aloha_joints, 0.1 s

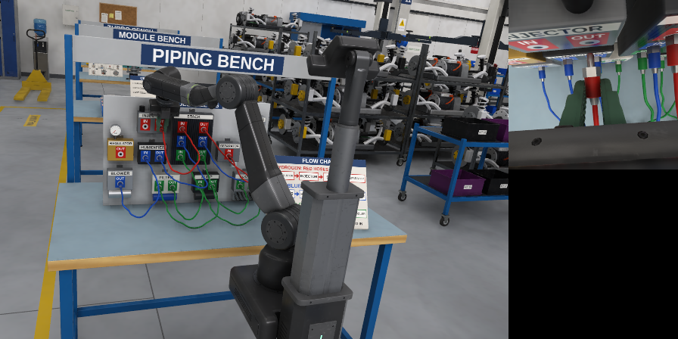R joints -34 39 48 -14 74 36, 676 280 357, 40 0 -92, -1 -100 0, 15. Torso joints 490. Base. Camera -1024 575 753, 88 -37 -30, -35 -93 11
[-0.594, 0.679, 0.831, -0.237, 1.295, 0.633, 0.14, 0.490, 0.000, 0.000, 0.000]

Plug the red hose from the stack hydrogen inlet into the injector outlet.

[-0.590, 0.698, 0.805, -0.244, 1.298, 0.640, 0.00, 0.490, 0.000, 0.000, 0.000]
